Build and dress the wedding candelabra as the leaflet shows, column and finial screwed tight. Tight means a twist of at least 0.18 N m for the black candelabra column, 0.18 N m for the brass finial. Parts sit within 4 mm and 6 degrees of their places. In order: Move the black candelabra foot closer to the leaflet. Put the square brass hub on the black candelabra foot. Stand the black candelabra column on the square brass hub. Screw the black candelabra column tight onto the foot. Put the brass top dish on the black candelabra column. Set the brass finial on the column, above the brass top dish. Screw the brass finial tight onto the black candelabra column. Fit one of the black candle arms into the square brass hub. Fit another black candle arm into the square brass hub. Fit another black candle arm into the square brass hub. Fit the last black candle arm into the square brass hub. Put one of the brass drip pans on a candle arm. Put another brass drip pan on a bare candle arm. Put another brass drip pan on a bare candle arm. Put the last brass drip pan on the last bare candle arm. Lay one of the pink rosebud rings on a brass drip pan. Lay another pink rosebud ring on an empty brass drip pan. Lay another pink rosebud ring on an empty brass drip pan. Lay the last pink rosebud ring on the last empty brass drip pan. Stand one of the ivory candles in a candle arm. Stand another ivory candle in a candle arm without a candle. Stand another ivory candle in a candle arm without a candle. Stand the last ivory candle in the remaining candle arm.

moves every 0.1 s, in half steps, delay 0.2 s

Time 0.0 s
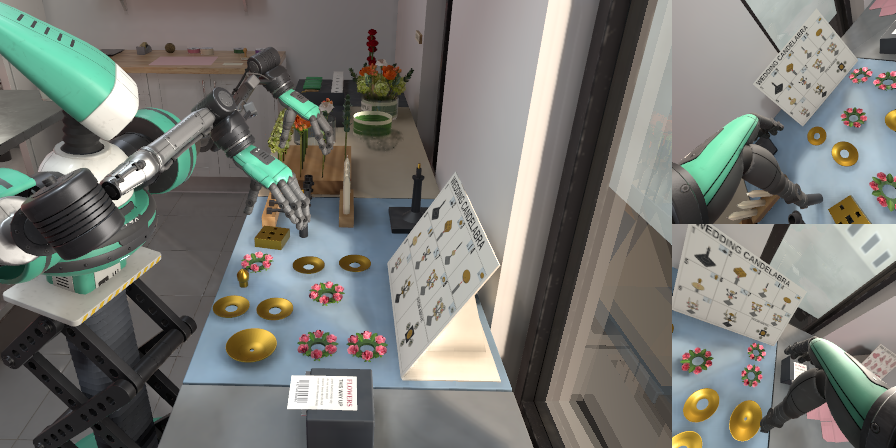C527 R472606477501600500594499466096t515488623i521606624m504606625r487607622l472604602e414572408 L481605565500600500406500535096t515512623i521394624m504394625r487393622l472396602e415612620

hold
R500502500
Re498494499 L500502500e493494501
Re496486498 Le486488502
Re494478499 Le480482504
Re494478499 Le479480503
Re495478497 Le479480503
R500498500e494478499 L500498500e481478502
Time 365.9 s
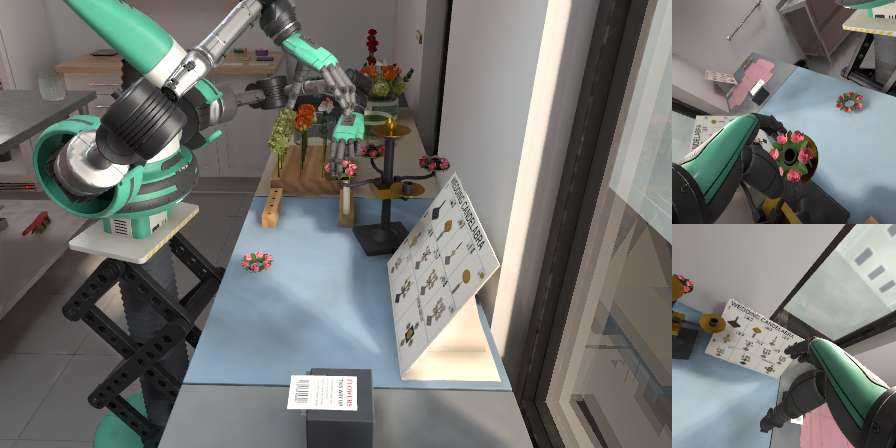C527 R492562506500600500597500476096t515488623i521606624m504606625r487607622l472604602e428552447 L505621573502600498527501596076t515499624i524406625m506410625r490459559l478459554e454592650

L500508500
L500514500e496496503
L499516502
L497514501
hold
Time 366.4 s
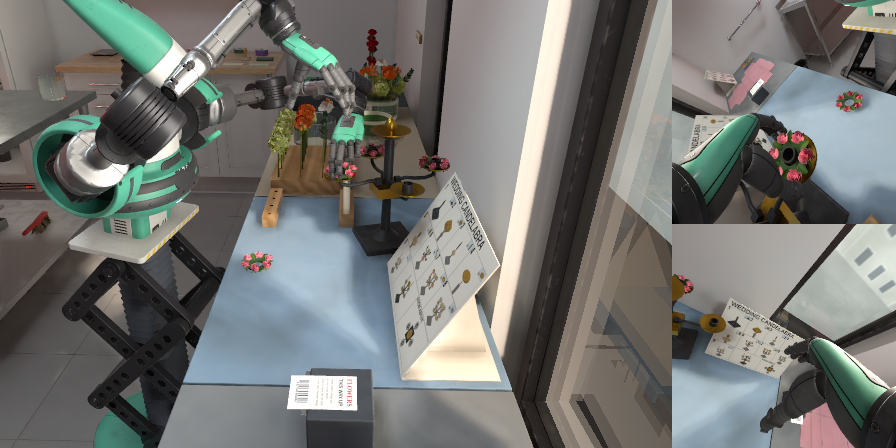C527 R492562506500600500597500476096t515488623i521606624m504606625r487607622l472604602e428552447 L505623573502600498527501596076t514499625i525405625m506410625r490459559l478459554e453592650

Lt502493501i499506501
hold
hold
Lt500496500i499503500
Lt499500500i500500499
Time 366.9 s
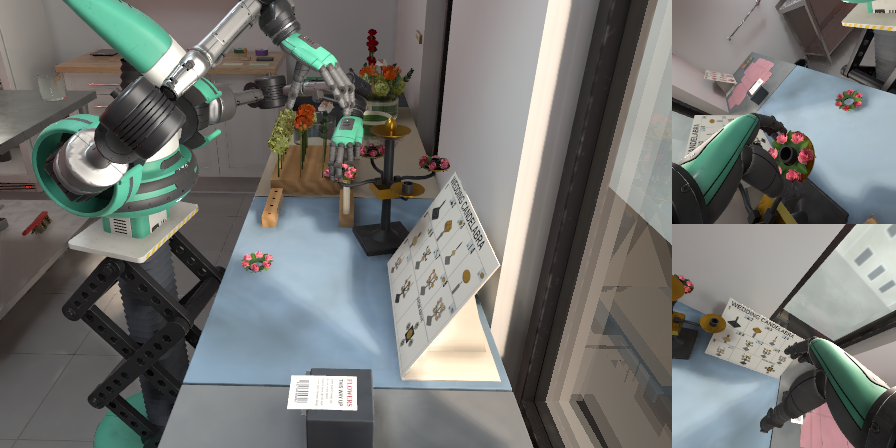C527 R492562506500600500597500476096t515488623i521606624m504606625r487607622l472604602e428552447 L504624573503600498527501596076t515499625i525406625m506410625r490459559l478459554e453592651

Lt499501500i500499500m500499500
Lt500502500i500498500m500498500
Lt500502500i500497500m500497500
Lt500503500i500497500m500496500
L500500500t500508499i500496501m500487500r500500502l500500502
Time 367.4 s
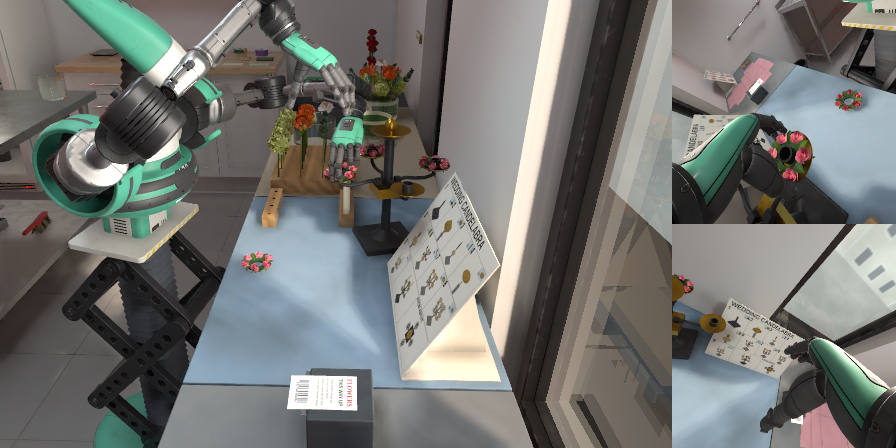C527 R492562506500600500597500476096t515488623i521606624m504606625r487607622l472604602e428552447 L504625573503600498527501596080t514501625i525404625m506408625r490459559l478459554e453592651

Lt501508499i499494500m500485500r500502503
Lm500491500r500502503l501502503
Lm500498500r500501503l501502503
Lm500502500
Lr500500502l500501502
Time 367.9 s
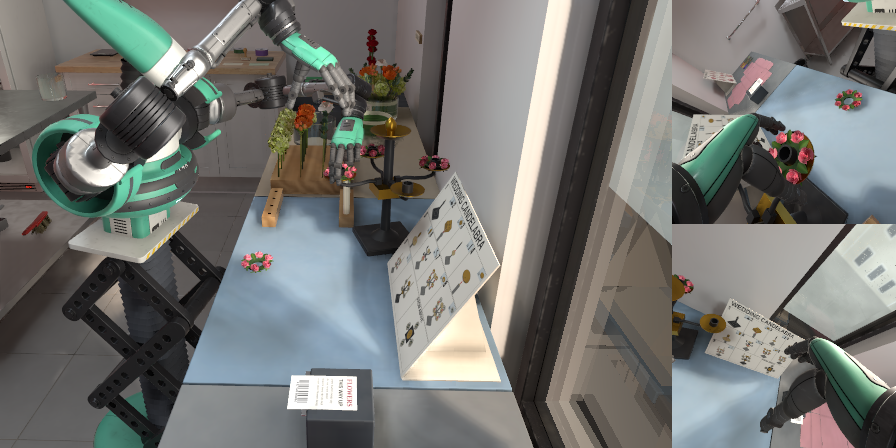C527 R492562506500600500597500476096t515488623i521606624m504606625r487607622l472604602e428552447 L505625573503600498527501596096t515510624i524397625m506395625r490461563l479461557e453592651

Lr500500502l500500502
hold
Lr500499501
Lr500499501
hold
L500490500
L499474502
L488456512499504502500
L470444530499514502500
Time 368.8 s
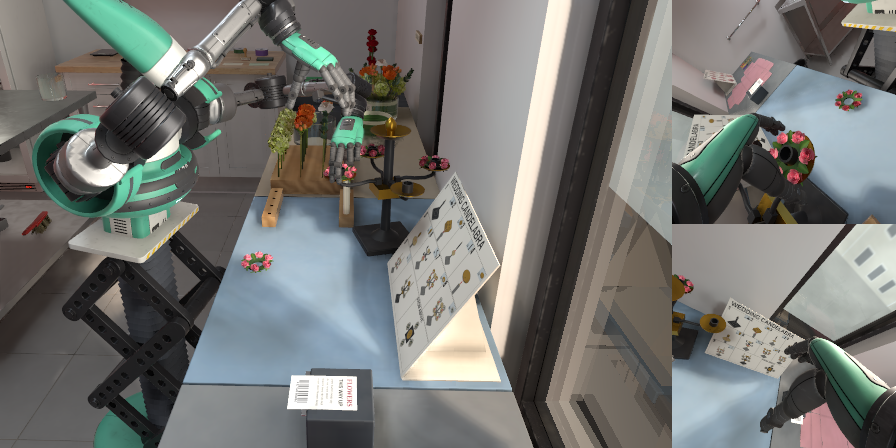C527 R492562506500600500597500476096t515488623i521606624m504606625r487607622l472604602e428552447 L505623573503600498527501596096t515510624i524397625m506396625r490460566l478461559e453592651

L443460530500522500500
L415496514500526500500
L402534490501530503500
L407556472501530503500
L416568459501530503500
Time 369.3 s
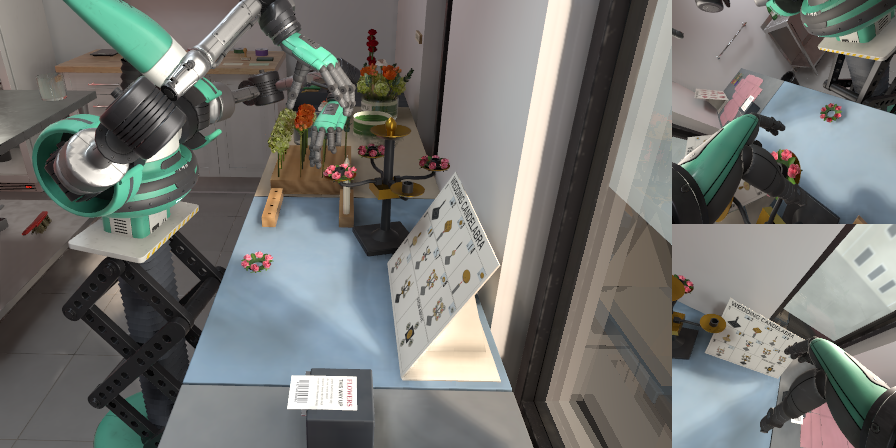C527 R492562506500600500597500476096t515488623i521606624m504606625r487607622l472604602e428552447 L491616577502600497542502591096t515510624i524397625m506396625r490460566l478461559e448590654

L423572453501530503500
L426576450499530502500e514514489
L428578451499530502500e521516484
L433578451499530502500
L436580449499530502500
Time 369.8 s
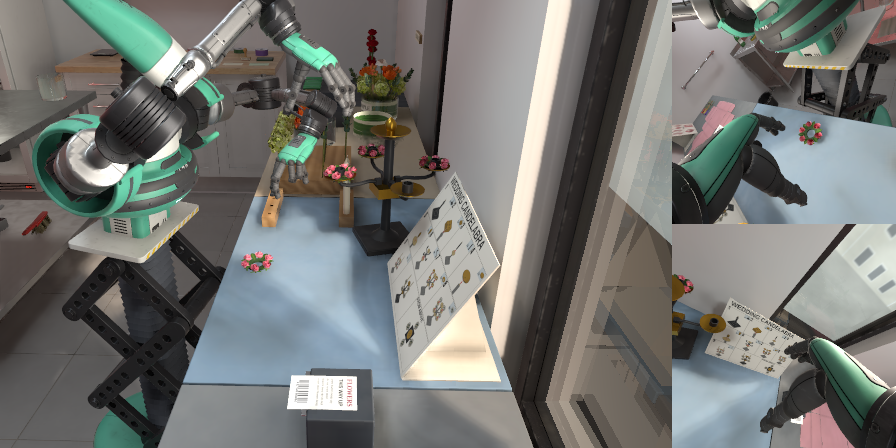C527 R492562506500600500597500476096t515488623i521606624m504606625r487607622l472604602e428552447 L468637565500600498567502574096t515510624i524397625m506396625r490460566l478461559e448594654

L439582448500530500500
L442584449500530500500
L449580455499528502500
L461574465499524502500e531536455
L476554477500516500500
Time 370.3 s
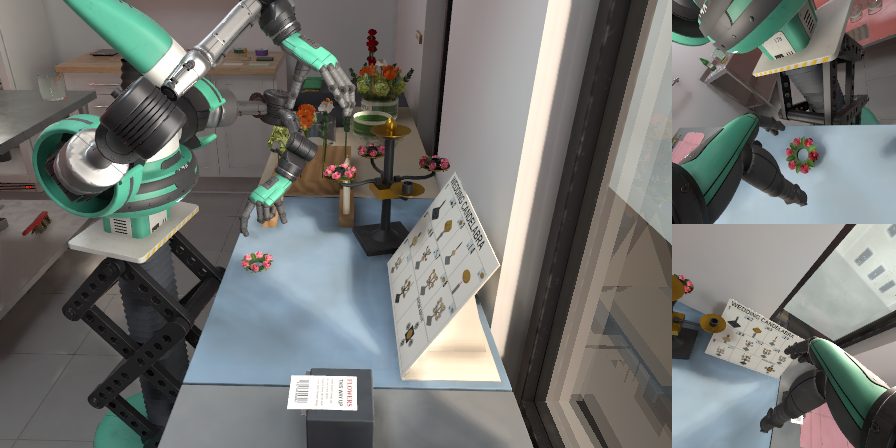C527 R492562506500600500597500476096t515488623i521606624m504606625r487607622l472604602e428552447 L454656553498600499583502555096t515510624i524397625m506396625r490460566l478461559e457602646

L489526490
L496504498498502499500
hold
L500498500
hold
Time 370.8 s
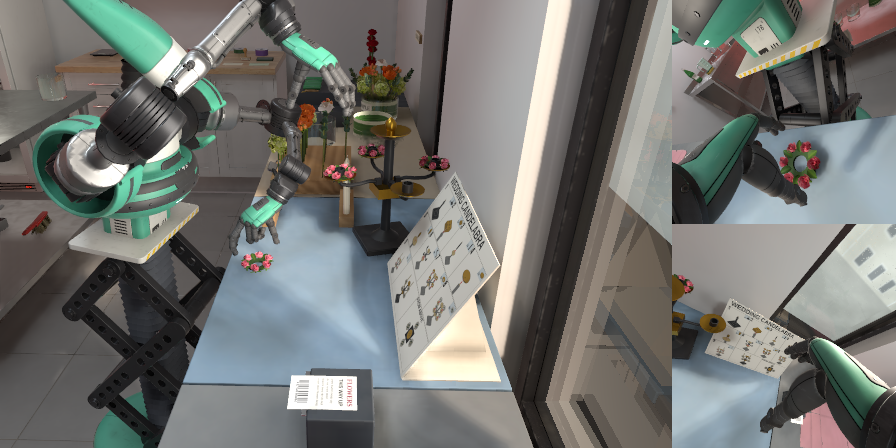C527 R492562506500600500597500476096t515488623i521606624m504606625r487607622l472604602e428552447 L449665549498600499588503547096t515510624i524397625m506396625r490460566l478461559e461608639

hold
L503514495
L504528491
L504540493
L501540498
L500536500
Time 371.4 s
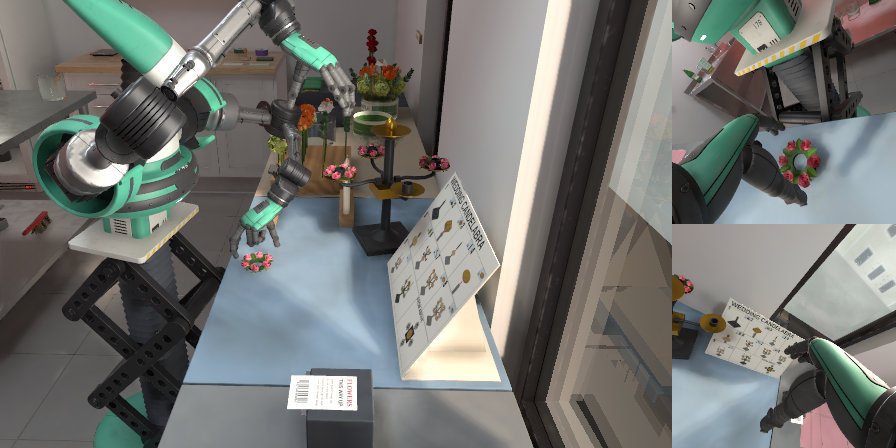C527 R492562506500600500597500476096t515488623i521606624m504606625r487607622l472604602e428552447 L450668548498600498588503547096t515510624i524397625m506396625r490460566l478461559e462609638

L500526500
L500514500500500500500
hold
hold
hold
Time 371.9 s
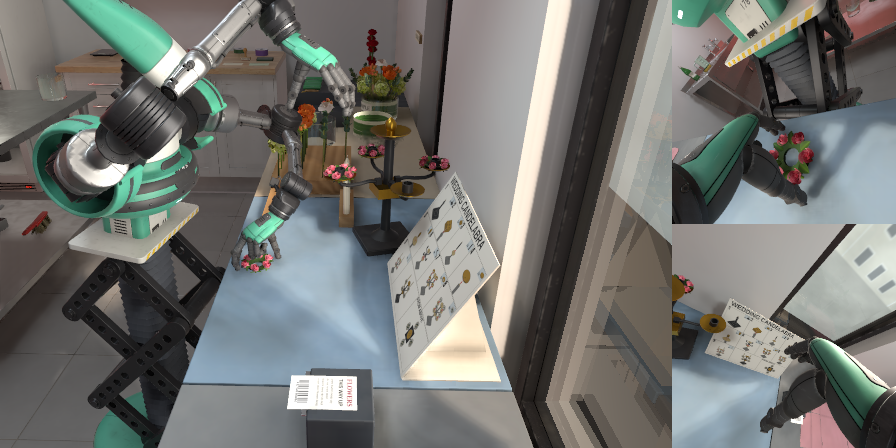C527 R492562506500600500597500476096t515488623i521606624m504606625r487607622l472604602e428552447 L450676548498600499588503547096t515510624i524397625m506396625r490460566l478461559e461612637

Lt500492501i500507501m500506500
Lt500486501i500513501m500511500
Lt500486500i500513500m500512500
Lt500489500i500510500m500512500
Lt500503500i500497500m500512500
L498500499t500495501i499502501m500501500r500500499
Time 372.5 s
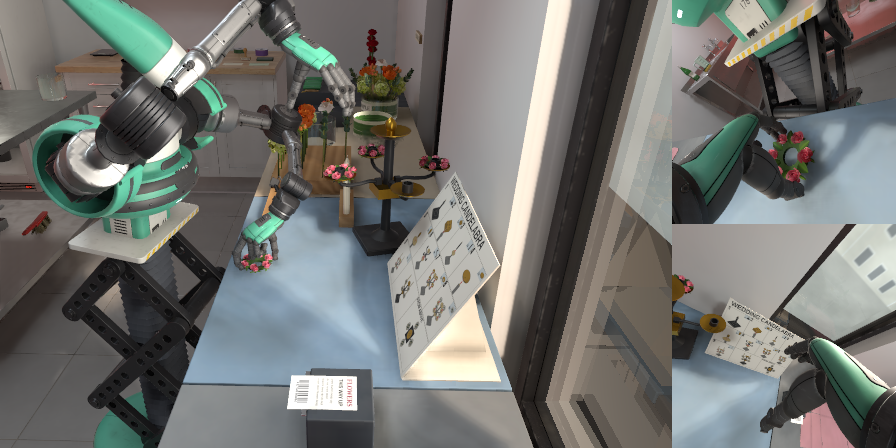C527 R492562506500600500597500476096t515488623i521606624m504606625r487607622l472604602e428552447 L450676548498600499588503547079t515500624i524406625m506407625r490460566l478461559e461612637

Lt500490501i499503501r500500497l501500497
Li500504500
Lr500500497
Lt501494500i500505500m500502500r500500497l500500498
Li499506501l500500498
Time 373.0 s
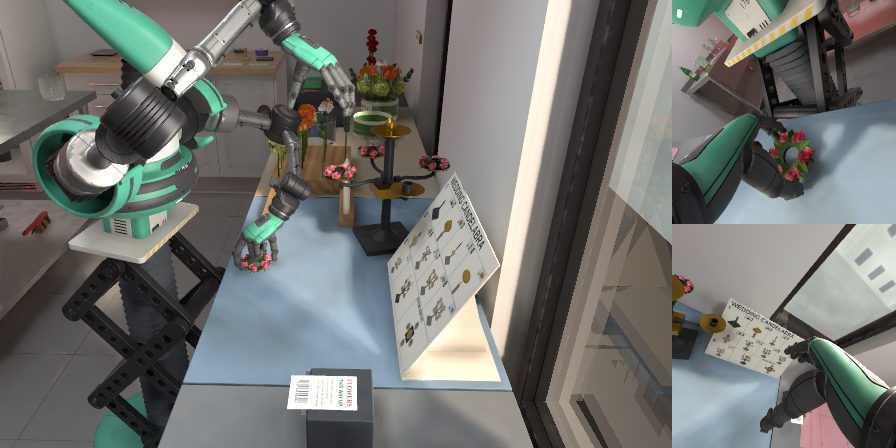C527 R492562506500600500597500476096t515488623i521606624m504606625r487607622l472604602e428552447 L450676548498600499588503547078t515498624i524404625m506407625r490460563l479461557e461613637

hold
Lr500499498l500499498
L500492500
L500478500
L508464488500494500500
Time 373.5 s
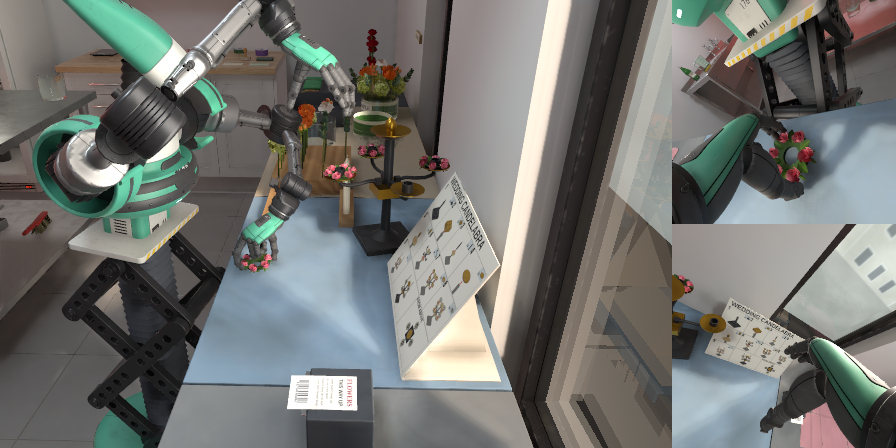C527 R492562506500600500597500476096t515488623i521606624m504606625r487607622l472604602e428552447 L450676548498600499588503547077t515499624i524405625m506408625r490460560l478460554e461613637

L520454468500484500500
L539444457500476500500e521480479
L559434462500472500500e520472483
L576428473500470500500
L581430484500468500500
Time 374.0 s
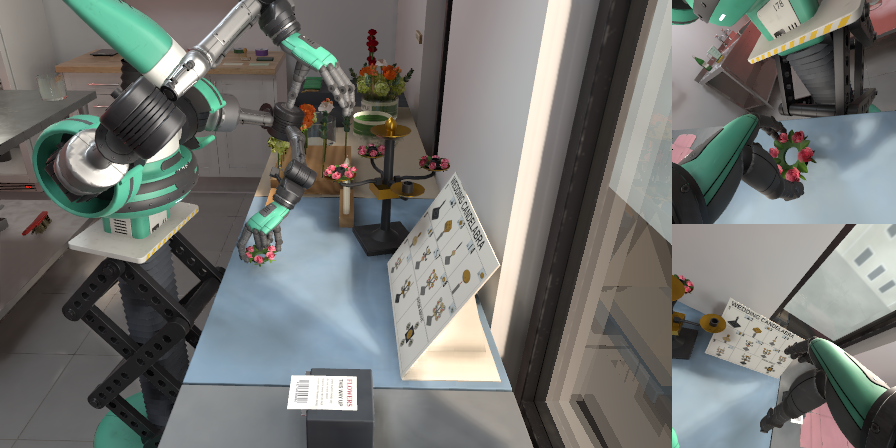C527 R492562506500600500597500476096t515488623i521606624m504606625r487607622l472604602e428552447 L455665542498600499582503557077t515499624i524405625m506408625r490459560l478460554e464610635

L584432492500468500500
L588432498501468498500
L589434499501468498500
L590436502501468498500e509470495
L589438504500468500500e510468494
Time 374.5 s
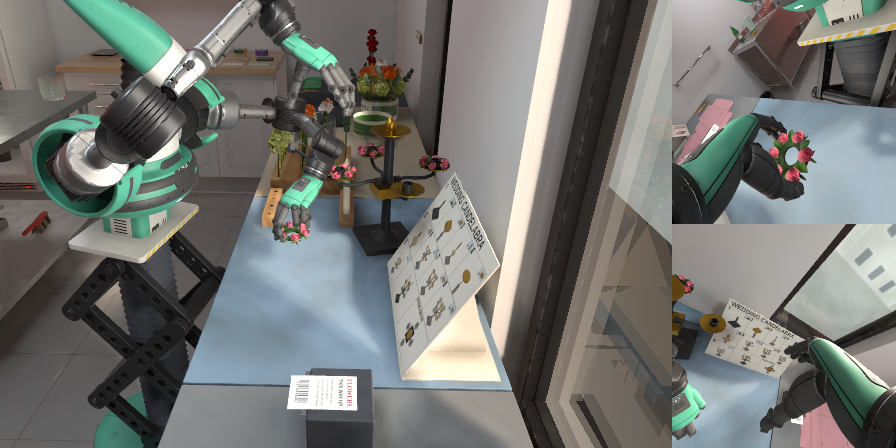C527 R492562506500600500597500476096t515488623i521606624m504606625r487607622l472604602e428552447 L478647539499600498563502578077t515499624i524405625m506408625r490459560l478460554e466603633

L590438506500468500500
L591438509500468500500
L592440512501468498500
L592444512501468498500
L592444512501468498500
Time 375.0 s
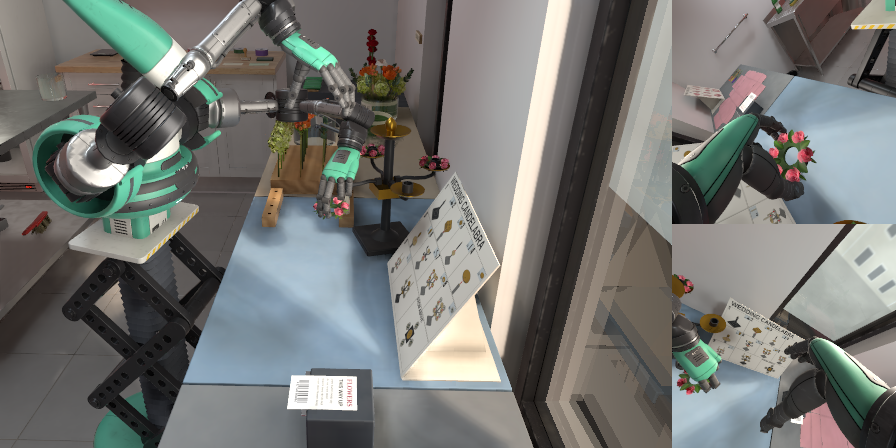C527 R492562506500600500597500476096t515488623i521606624m504606625r487607622l472604602e428552447 L501631540499600498537502593077t515499624i524405625m506408625r490459560l478460554e469596631

L594444513501468498500e513470473
L595446515501468498500e516466468
L595450515501470498500e518468460
L597456516503470499500e517472451
L599458517501468498500e517470446
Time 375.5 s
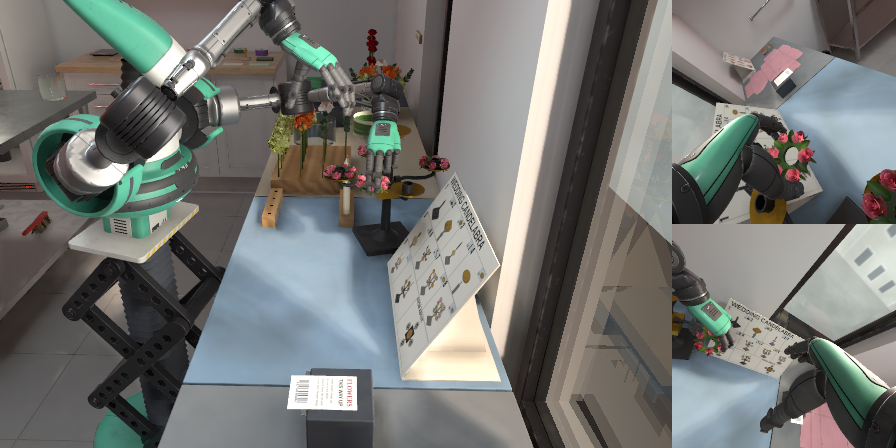C527 R492562506500600500597500476096t515488623i521606624m504606625r487607622l472604602e428552447 L529616545500600499507501600077t515499624i524405625m506408625r490459560l478460554e474588622

L600466518501468498500e519466434
L592484516501470498500e515472434
L573510514501474498500t499493501r500499499
L548522510501482498500
L522516504501490498500
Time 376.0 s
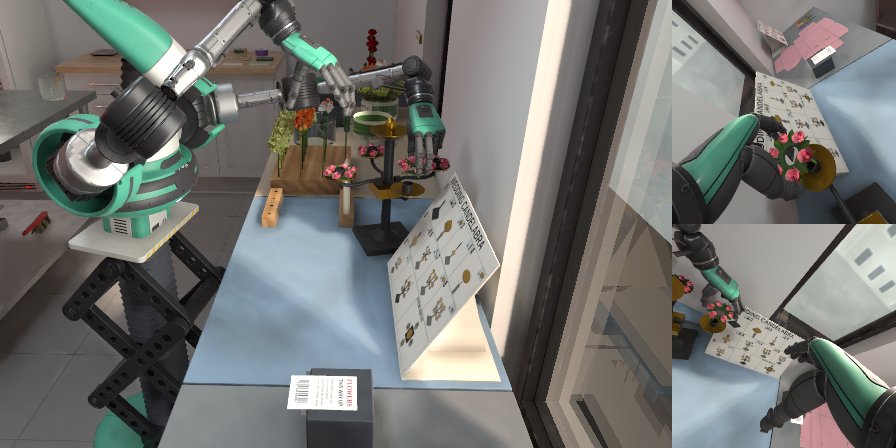C527 R492562506500600500597500476096t515488623i521606624m504606625r487607622l472604602e427552447 L551609549500600499482501598077t515499624i524405625m506408625r490459560l478460554e477581609

hold
hold
Lt502493501
L500500500
hold
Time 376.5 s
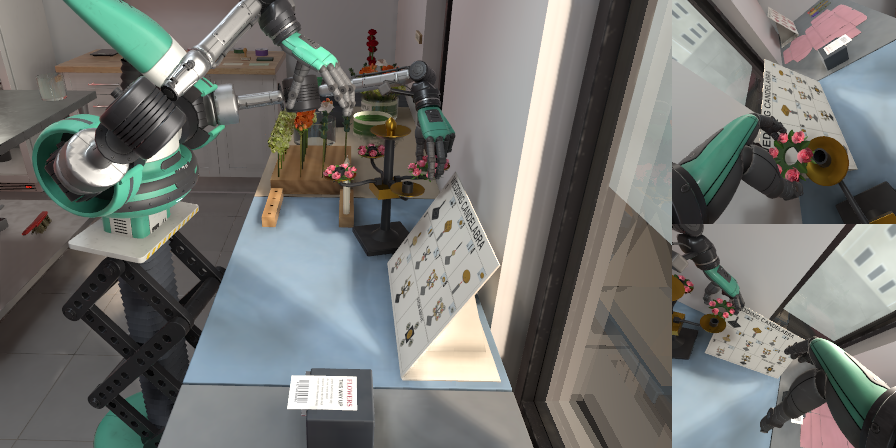C527 R492562506500600500597500476096t515488623i521606624m504606625r487607622l472604602e428552447 L555612550500600499476501597077t514499624i524405625m506408625r490458559l478460554e478582605

hold
hold
L482502505498500495500
L462506508495500487500
L446512516491500482500
L441514516489500481500
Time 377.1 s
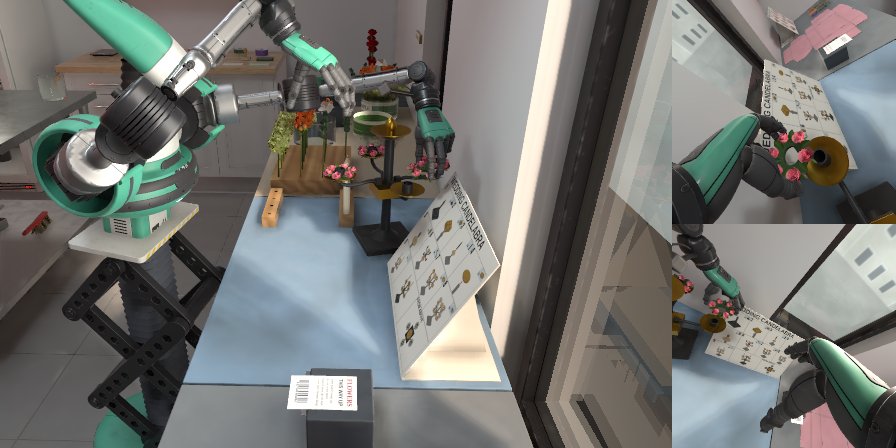C527 R492562506500600500597500476096t515488623i521606624m504606625r487607622l472604602e428552447 L554612550502600499476501597078t515499625i524404625m506408625r490458559l478460554e477582608

L461522507492500485500
L486526497t500493500
L502524492498502499500
L505514494
L506510496501500503500
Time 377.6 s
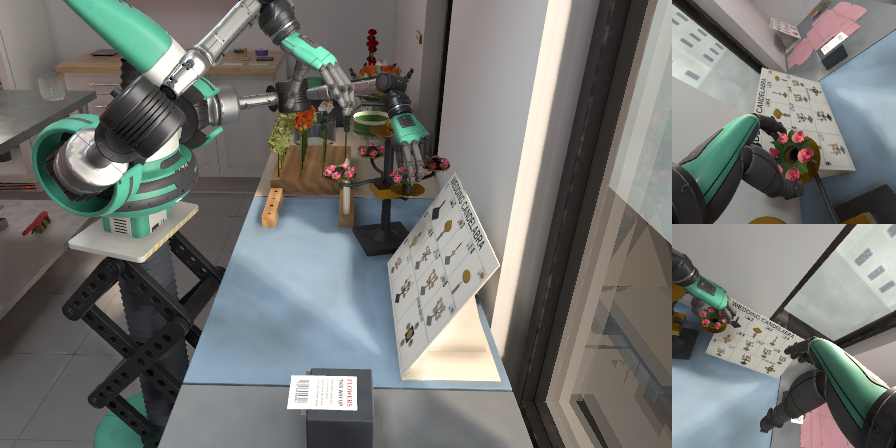C527 R492562507500600500597500476096t515488623i521606624m504606625r487607622l472604602e427552447 L545618552515599493477510597077t515499625i524404625m506408625r490458559l478460554e471590628

L505506498502500505500
L505506498509500513500
L506506496513500520500e519480456
L504504495510500516500
hold
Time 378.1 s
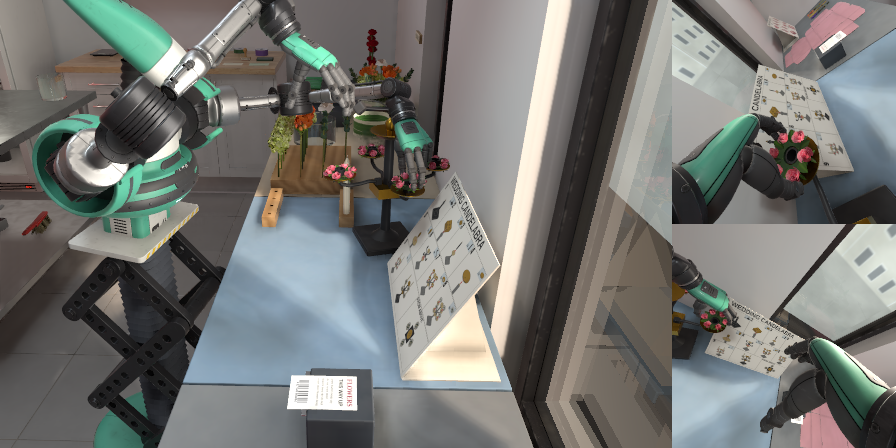C527 R492562507500600500597500476096t515488623i521606624m504606625r487607622l472604602e428552447 L546620551510599495477507597077t515499624i524404625m506408625r490458559l478460554e472590625

hold
hold
hold
hold
L500508500
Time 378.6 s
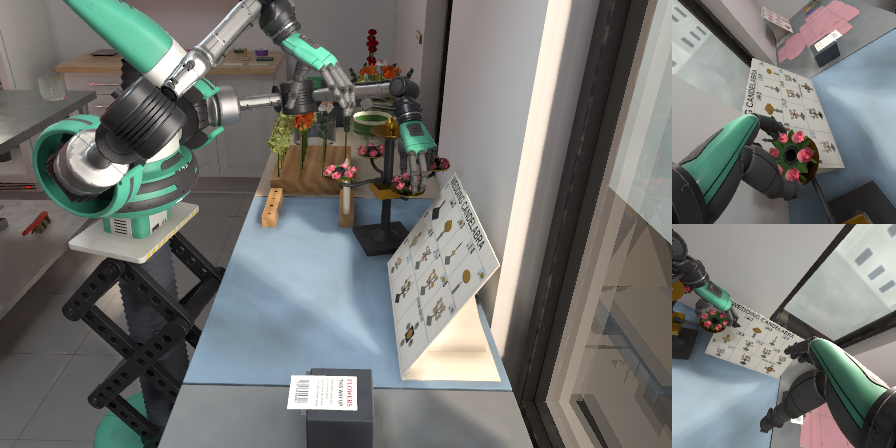C527 R492562506500600500597500476096t515488623i521606624m504606625r487607622l472604602e428552447 L546621551503600499477501597077t515499624i524405625m506408625r490458559l478460554e474588620

L497514501
L496516503
L499514502
hold
L500504500
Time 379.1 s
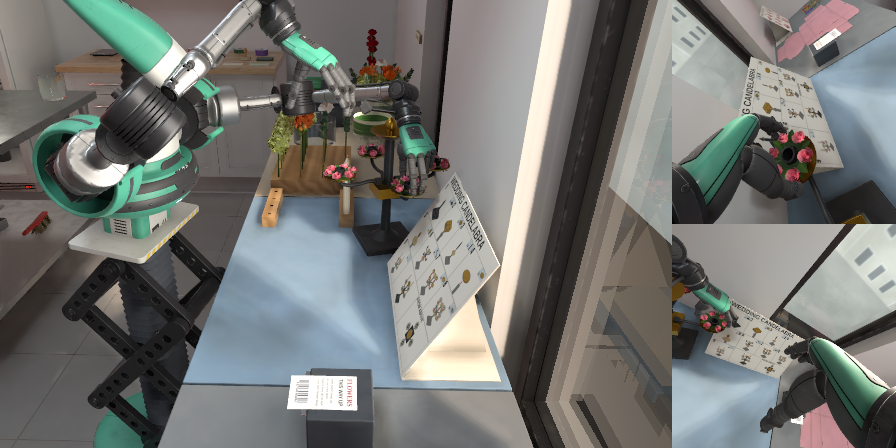C527 R492562506500600500597500476096t515488623i521606624m504606625r487607622l472604602e428552447 L546623551503600499477501597077t515499624i524405625m506408625r490458559l478460554e474589621

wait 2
Lt500495501i500504501m500501500
Lt500498500i500501500
Lt500501500i500499500m500499500
Lt500501500i500499500m500498500
Lt500502500i500498500m500497500
Lt500503500i500498500m500497500
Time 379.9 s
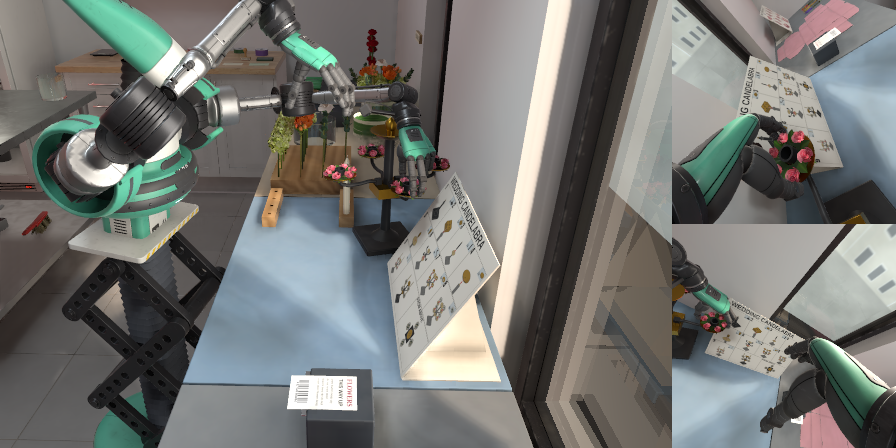C527 R492562506500600500597500476096t515488623i521606624m504606625r487607622l472604602e428552447 L546624551503600499477501597079t515500624i524403625m506408625r490458559l478460554e474589621

Lt500507500i500497500m500494500r500500501l500500501
Lt500509499i500493499m500491500r500500502l500501502
Li500495499l501502503
Li500498500r500500502l501502503
Lr500500502
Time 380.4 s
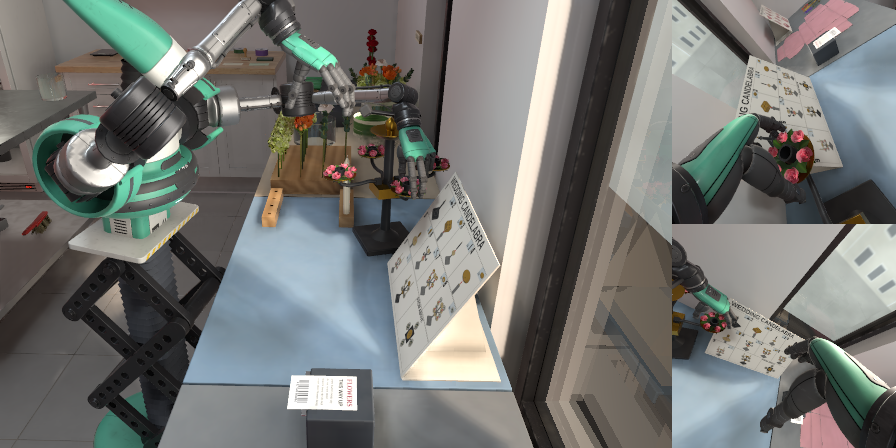C527 R492562506500600500597500476096t515488623i521606624m504606625r487607622l472604602e428552447 L546624551503600499477501597095t514508624i524397625m506399626r490458560l478460555e474589621

Ll500500502
Lr500500502
Lr500500502
Ll500500501
Lr500500502
Lr500501501l500499501
Lr500501501
Lr500501501
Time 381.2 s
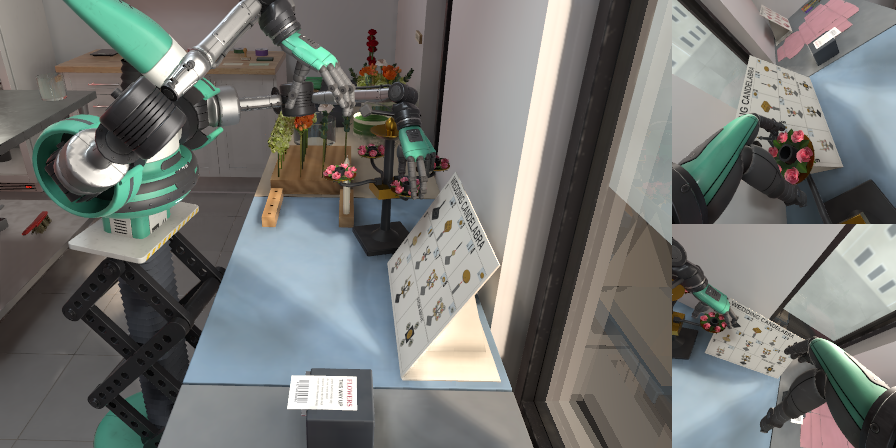C527 R492562506500600500597500476096t515488623i521606624m504606625r487607622l472604602e428552447 L546624551503600499477501597096t514510623i524397625m506397625r490459565l478461559e474589621

L500496500
L500490500
L498480499
L498472499
L500468500
L500478500
hold
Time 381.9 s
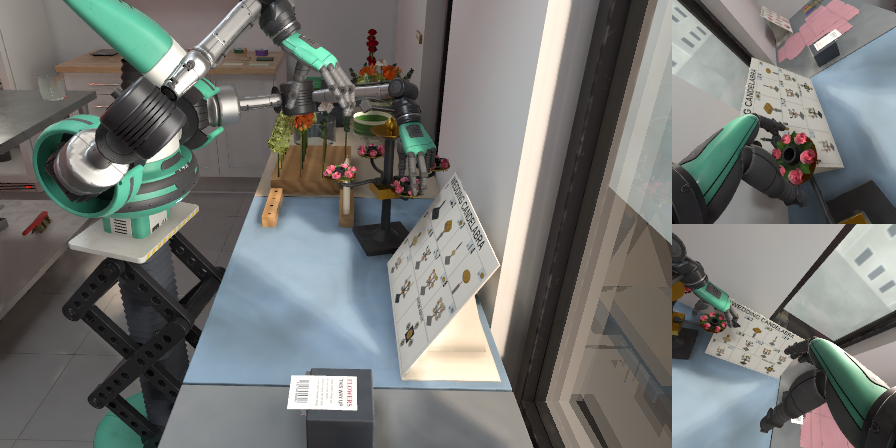C527 R492562506500600500597500476096t515488623i521606624m504606625r487607622l472604602e428552447 L546621551504600499477501597096t514510623i524397625m506397625r490460566l478461559e474588621

hold
hold
L473480505500492500500t501490501i500505500m500505500
L445460508500484500500t501485501i500510500m500511500
L420448523500476500500t500485501i500511500m500512500e459480580
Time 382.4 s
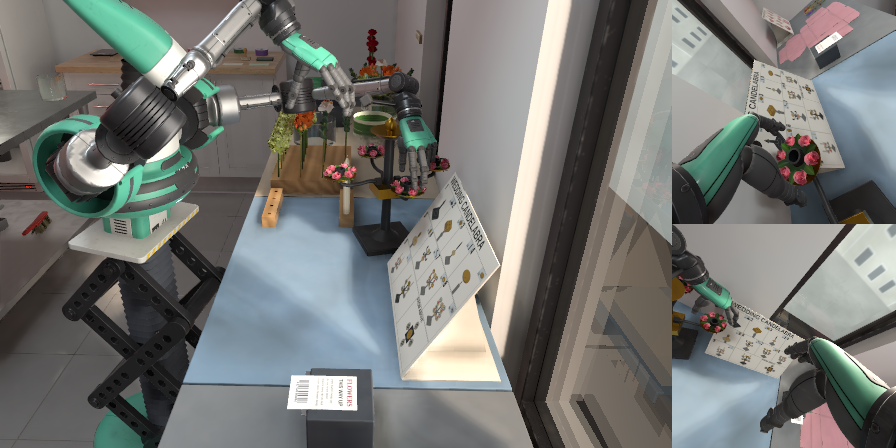C527 R492562506500600500597500476096t515488623i521606624m504606625r487607622l472604602e428552447 L546618551503600499476501597096t514510623i524397625m506397625r490460566l478461559e474587620

L407452539499472502500t500487500i500511500m501512500e444478591
L404460555499468502500t500487500i500512500m501512500
L408470566499468502500t500486500i500512500m500512500
L414476576499468502500t500488500i500511500m500512500
L420484586499466502500t500491500i500512500m500512500
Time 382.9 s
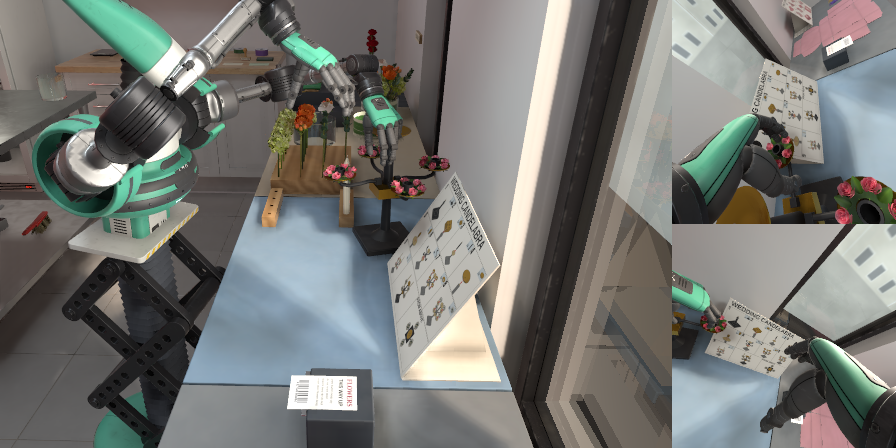C527 R492562506500600500597500476096t515488623i521606624m504606625r487607622l472604602e428552447 L524607560504600499454502589058t515488624i524415626m507415625r490460566l478461559e463583640

L429490594499466502500t500498500i500502500m500502500
L437496601499466502500t501486497i499508499m500507498r500500498l501500498
L450502607499464502500t500499500i500503500m500503500r499500500l501500500
L459508611499462502500t500492498i500507499m500506499r500500499l500500499
L470516615499462502500t499505501i501500500m500500501r500500501l500500501
